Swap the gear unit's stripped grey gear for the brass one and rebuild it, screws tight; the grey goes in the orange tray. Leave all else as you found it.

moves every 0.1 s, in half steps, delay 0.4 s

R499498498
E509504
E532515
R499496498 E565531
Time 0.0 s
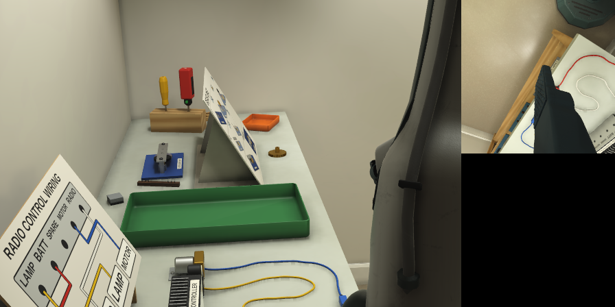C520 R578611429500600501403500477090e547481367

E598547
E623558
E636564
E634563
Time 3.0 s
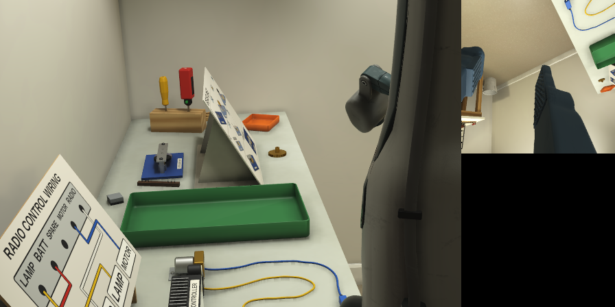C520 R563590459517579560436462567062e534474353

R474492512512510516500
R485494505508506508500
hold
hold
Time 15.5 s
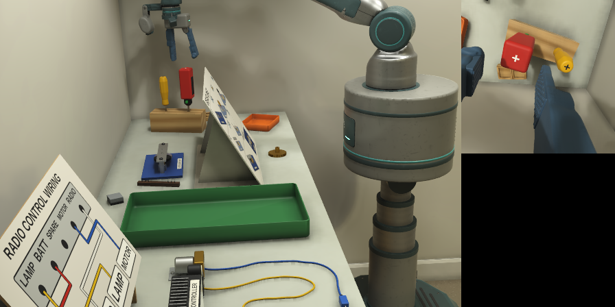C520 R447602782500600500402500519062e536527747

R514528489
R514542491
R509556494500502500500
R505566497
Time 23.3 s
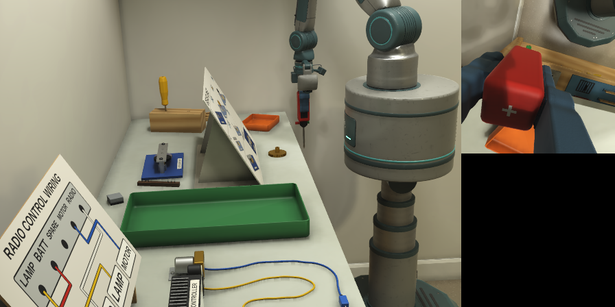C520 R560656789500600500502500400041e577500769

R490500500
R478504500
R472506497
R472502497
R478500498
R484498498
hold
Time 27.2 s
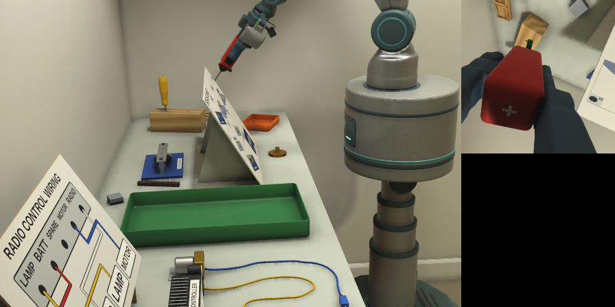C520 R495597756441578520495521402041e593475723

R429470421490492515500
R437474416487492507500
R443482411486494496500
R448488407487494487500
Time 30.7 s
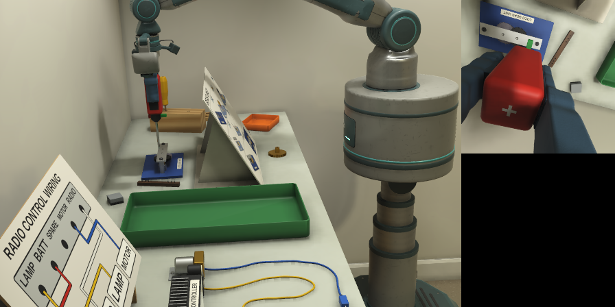C520 R441608666499600501502501400041e532527690

R510508490
hold
R504496500
hold
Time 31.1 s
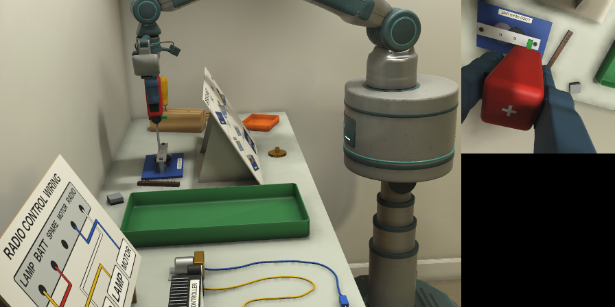C520 R441610664499600501502501400041e532527689

R504496502
hold
hold
hold
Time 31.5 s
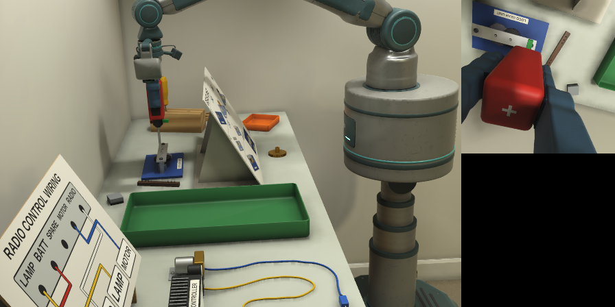C520 R442612662499600501502501400041e533527688

R502498502
R502504500
R502508500
R502508500
R502508502
R504510502
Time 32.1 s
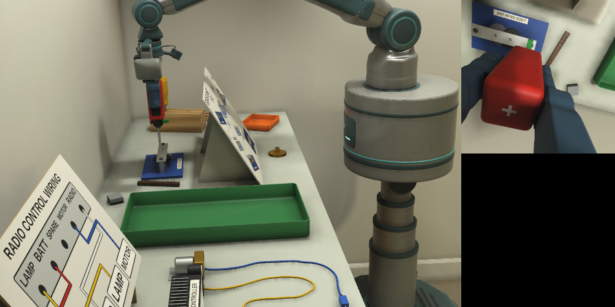C520 R442612662499600501502501400041e533527688

R504512504
R502512504
R502514504
R502516504
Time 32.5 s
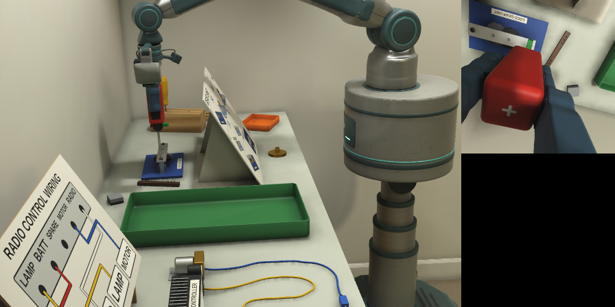C520 R442614662499600501502501400041e532528688

hold
hold
hold
hold
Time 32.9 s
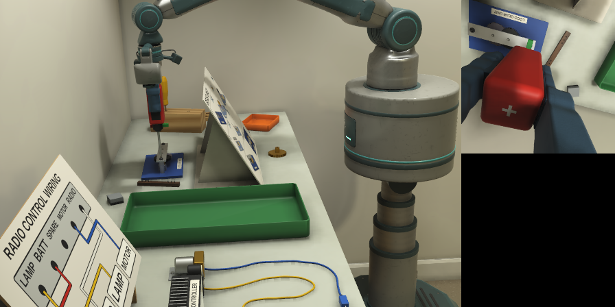C520 R442615662499600501502501400041e532529687

hold
R504516504
hold
hold
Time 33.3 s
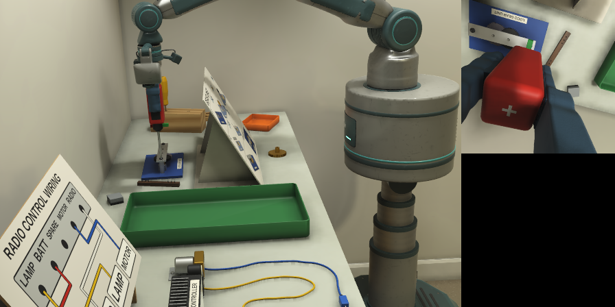C520 R442614662499600502502502400041e531530687

R502516504
hold
R504516504
R504516504
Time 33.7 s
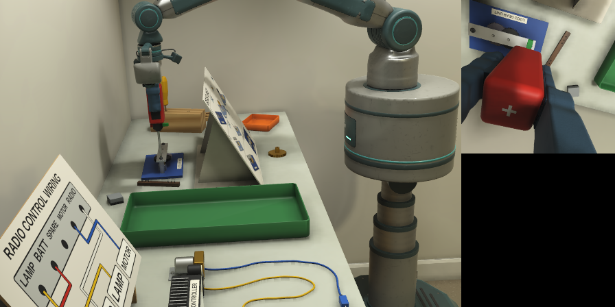C520 R442614662499600502502502400041e532529687

hold
R502516504
hold
R504516504
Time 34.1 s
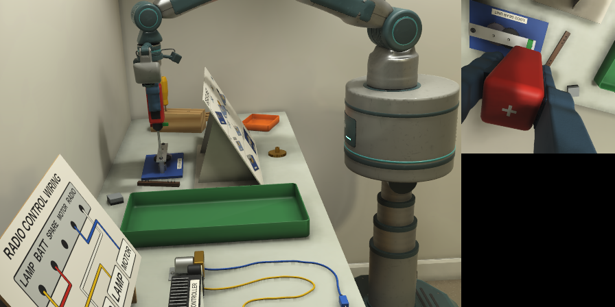C520 R442614662500600502502502400041e532530687

R504516504
hold
R502516504
hold
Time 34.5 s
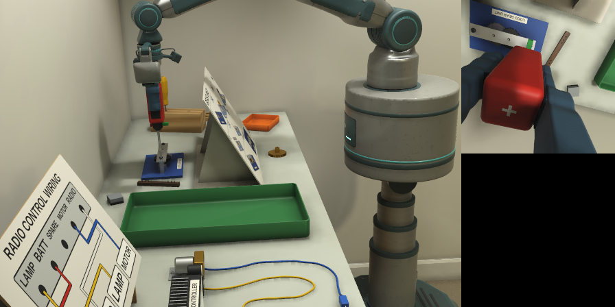C520 R442614662500600502502502400041e531530687

R504516504
hold
R504516504
hold
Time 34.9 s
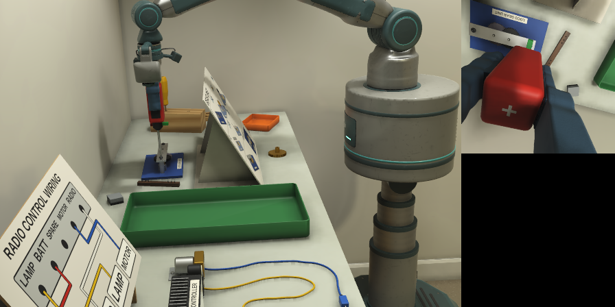C520 R442613662499600502502502400041e532529687

hold
R504514504
hold
hold
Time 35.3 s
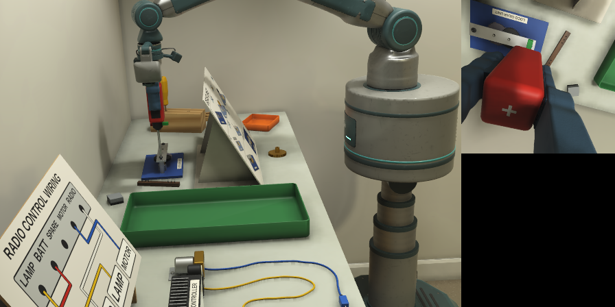C520 R442613662499600502502502400041e532529687

hold
R504516504
hold
hold
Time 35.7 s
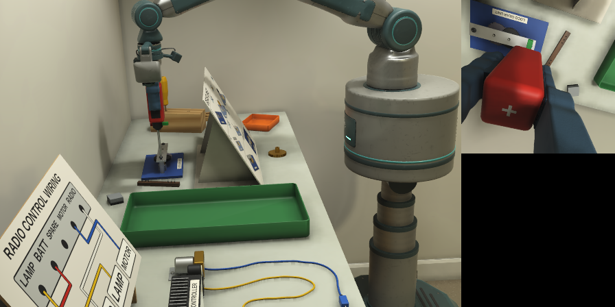C520 R442613662499600502502502400041e532529687

R504514502
R504502504
R504488504
R504472504
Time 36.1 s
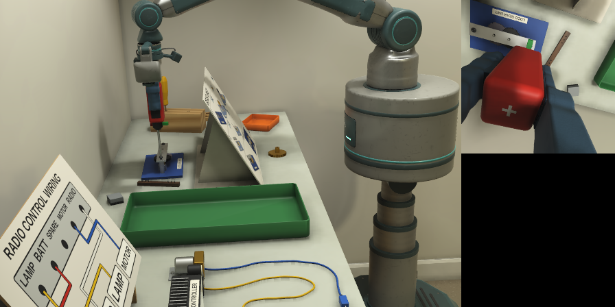C520 R442613662499600502502502400041e532529687

R504460504
R504464510
R504474520
R501484544
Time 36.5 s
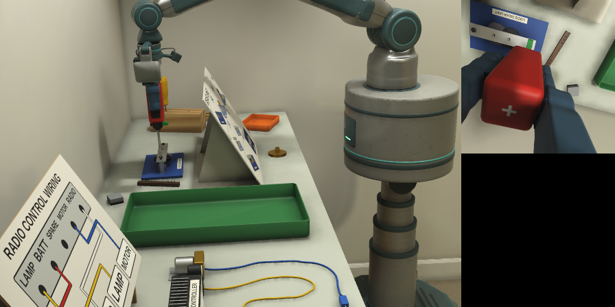C520 R442613662500600501502501400041e532528688

R499492566
R498494588
R498494600
R498496598
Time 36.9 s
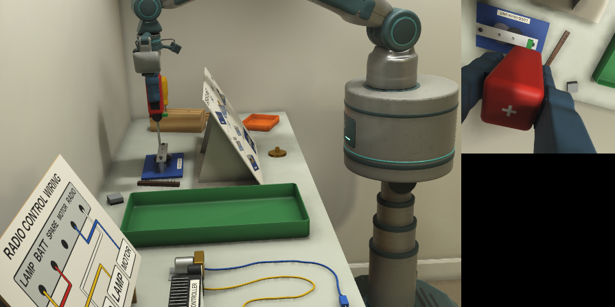C520 R442607664499600501502501400041e533525689

R499500586
R501504562
R501508538
R502512516
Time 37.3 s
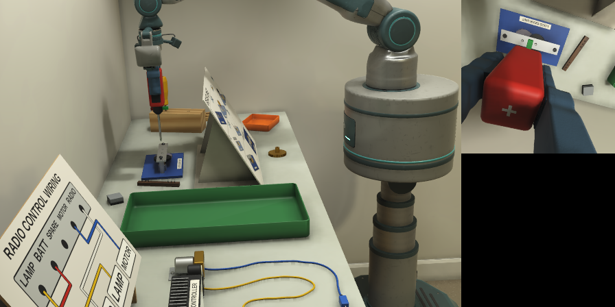C520 R441606681499600501502501400041e534521698

R502516506
R504510502
R504502500
hold
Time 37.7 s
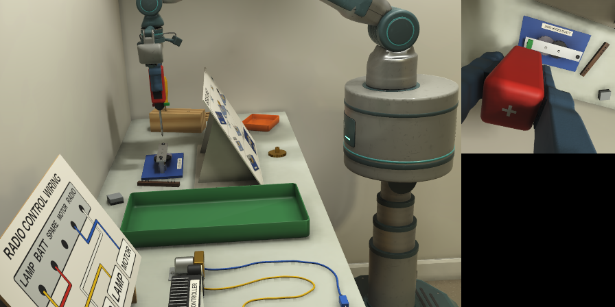C520 R440608695499600501502501400041e533520704

R502496500
hold
hold
hold
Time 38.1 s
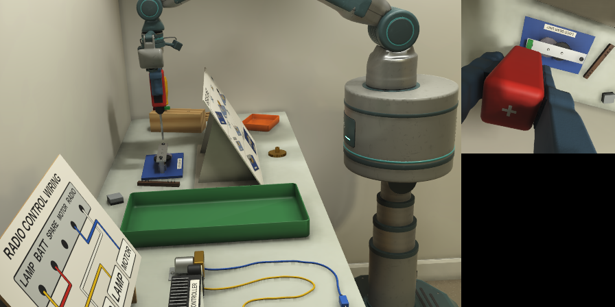C520 R440611696499600501502501400041e533521705

hold
hold
R502496498
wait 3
R504498502
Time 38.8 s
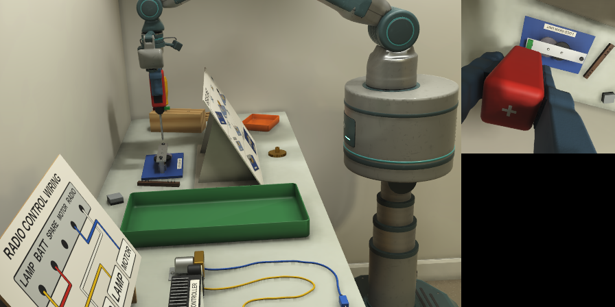C520 R440611696499600501502501400041e533521705

R504504502
R504508502
R504510500
R504508500
R502508500
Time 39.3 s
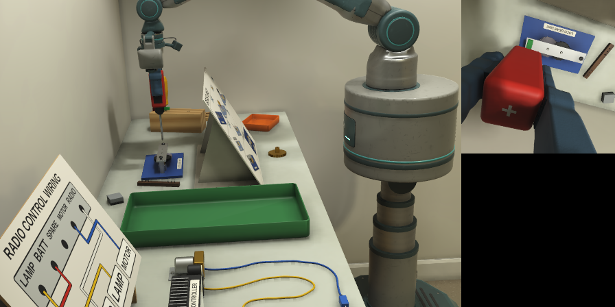C520 R440612695499600501502501400041e533522705

R502510500
R502512500
R502514502
R502516502
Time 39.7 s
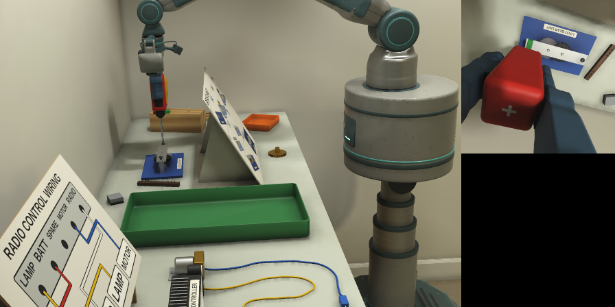C520 R440614696499600502502502400041e532522704

hold
hold
hold
R504516502
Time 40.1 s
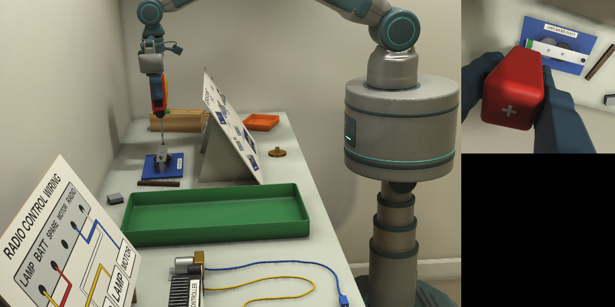C520 R440614695499600502502502400041e532523704

hold
R504516502
hold
R504514502
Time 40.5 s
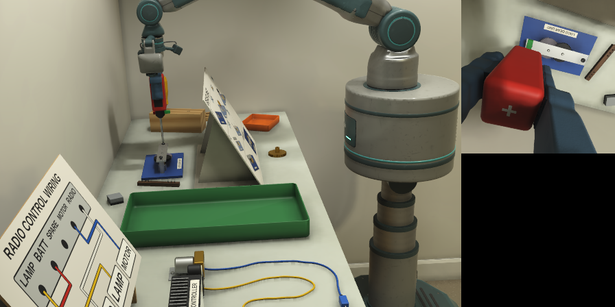C520 R440614695499600502502502400041e531524704

hold
hold
hold
hold
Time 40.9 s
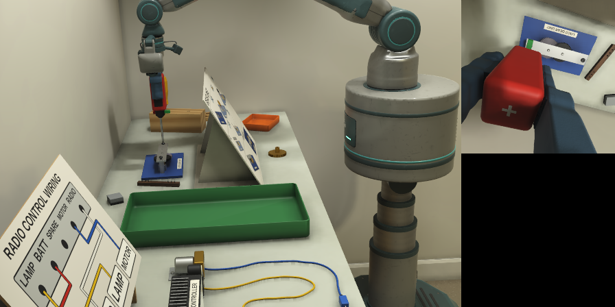C520 R440614695499600502502502400041e531524704

hold
R502516502
hold
R504516502
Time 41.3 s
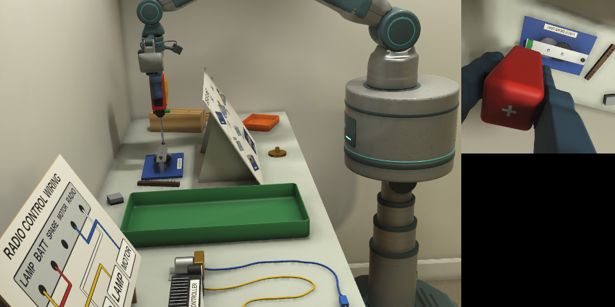C520 R440614695499600502502502400041e532523704

R504516502
hold
R502514502
hold
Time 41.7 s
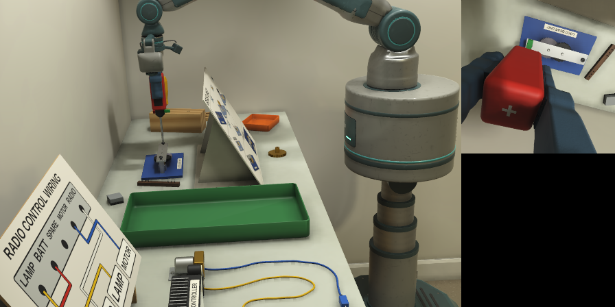C520 R440614695500600502502502400041e531524704

R504516502
hold
hold
R504514502
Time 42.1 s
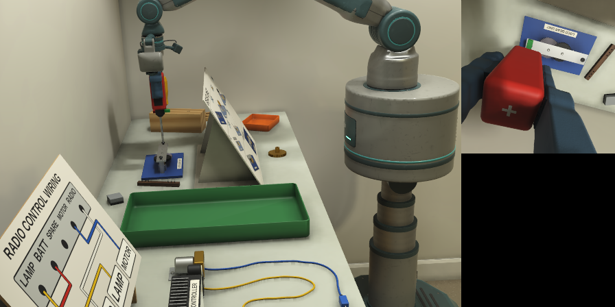C520 R440613695499600502502502400041e531523704

hold
hold
R504516500
hold
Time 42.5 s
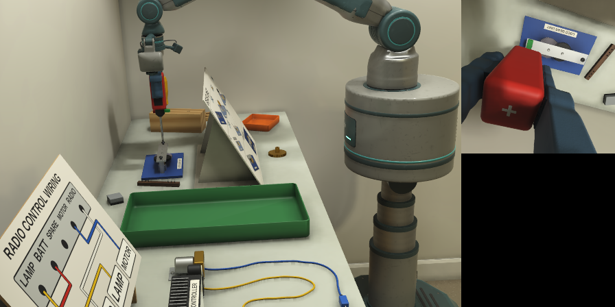C520 R440613696499600502502502400041e532523704

hold
hold
hold
hold
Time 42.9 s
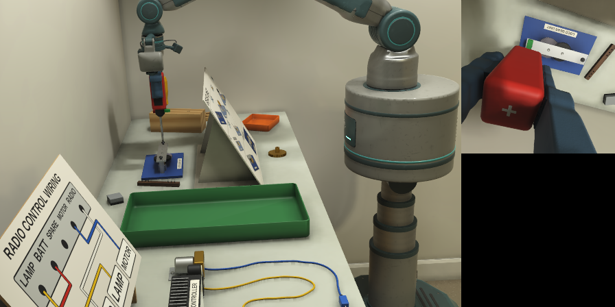C520 R440613696499600502502502400041e532523704

hold
hold
hold
hold
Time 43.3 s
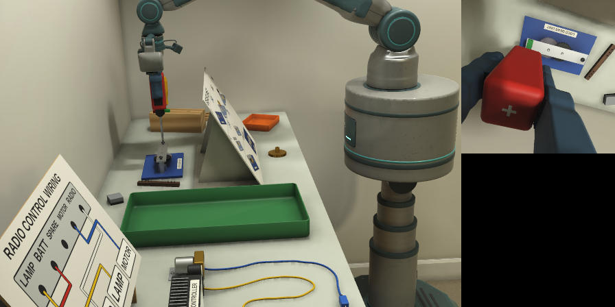C520 R440613695499600502502502400041e532523704

hold
hold
hold
hold
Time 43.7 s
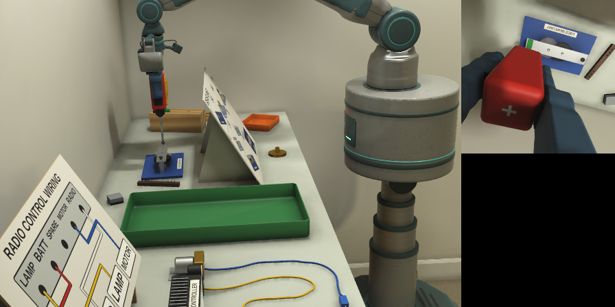C520 R440613695499600502502502400041e532523704

hold
hold
hold
hold
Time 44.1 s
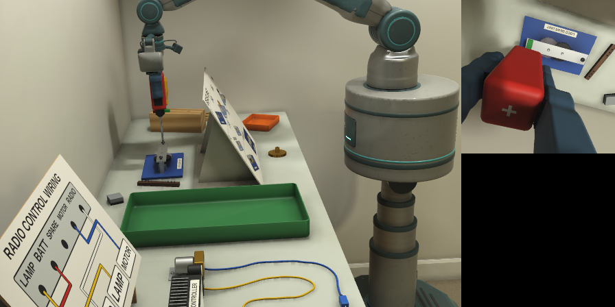C520 R440613695499600502502502400041e532523704

hold
hold
hold
hold
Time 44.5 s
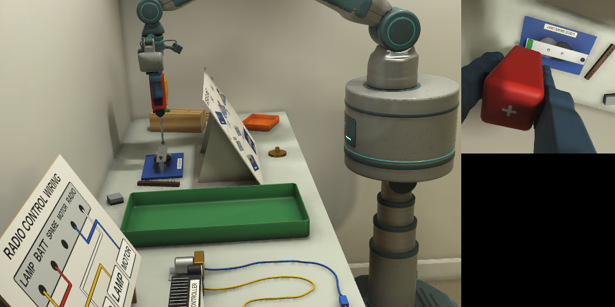C520 R440613695499600502502502400041e532523704

hold
hold
hold
hold
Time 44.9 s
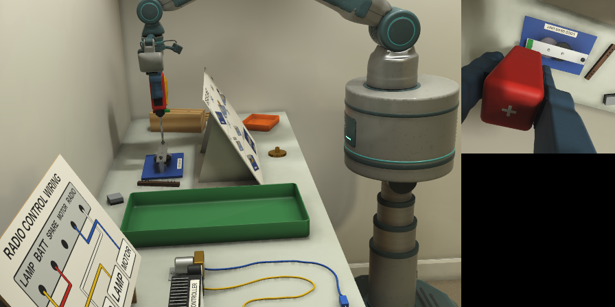C520 R440613695499600502502502400041e532523704

hold
hold
hold
hold
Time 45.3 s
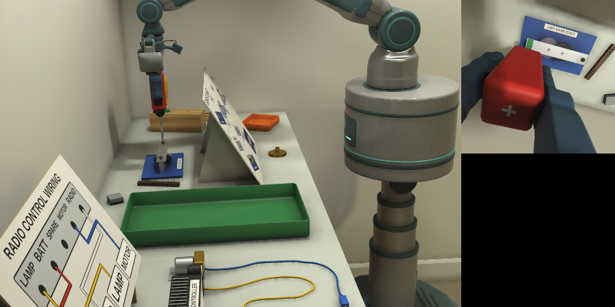C520 R440613695499600502502502400041e532523704

hold
hold
hold
hold
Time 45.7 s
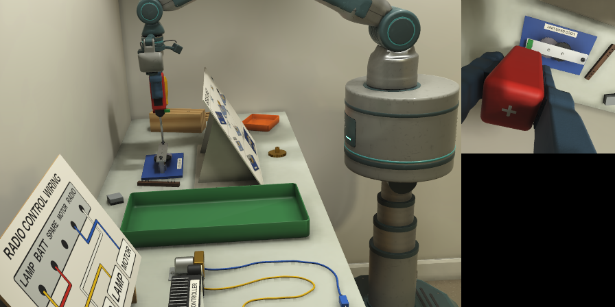C520 R440613695499600502502502400041e532523704

hold
hold
hold
hold
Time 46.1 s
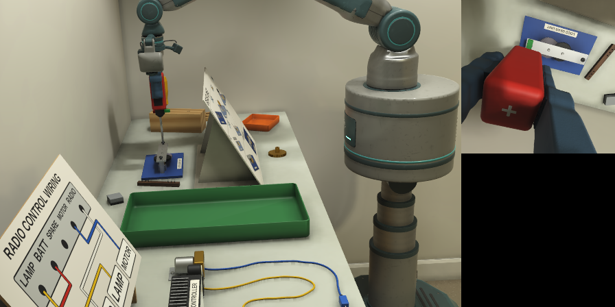C520 R440613695499600502502502400041e532523704

hold
hold
hold
hold
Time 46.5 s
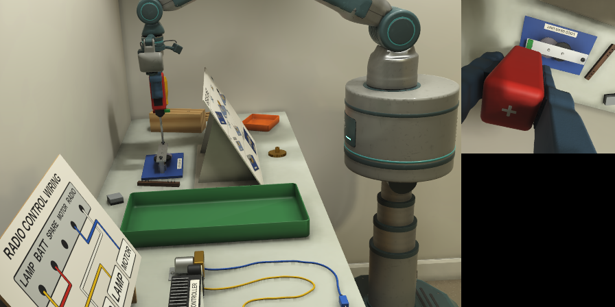C520 R440613695499600502502502400041e532523704

R504500502
R504486502
R504474502
R506462504500500502500
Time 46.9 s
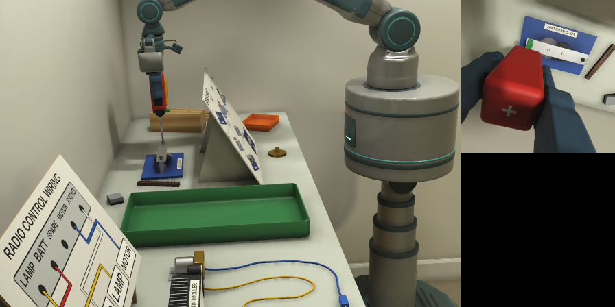C520 R440613695499600502502502400041e532523704

R506464516500508508500
R503470532498516516500
R504468556496526526500
R505458574496534536500
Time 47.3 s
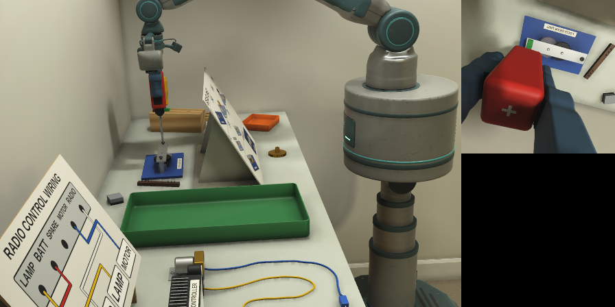C520 R440612696499600501502501400041e532522705

R507448586492540543500
R507446588492544544500
R507448587489548542500
R507448585486550542500
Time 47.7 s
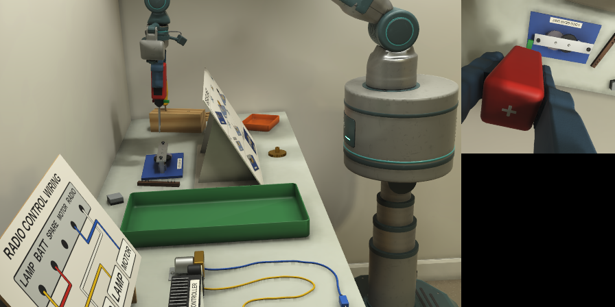C520 R440606700491600500494500400041e539511708

R507448584481552541500
R510448581478554539500
R513454581472556531500
R514462585467558522500
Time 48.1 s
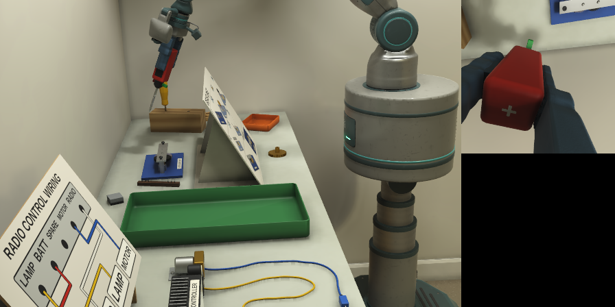C520 R441596719460592501465486407041e555495716

R516484592467558502500
R517504593468554483500
R517522583471546469500
R515530572475538461500
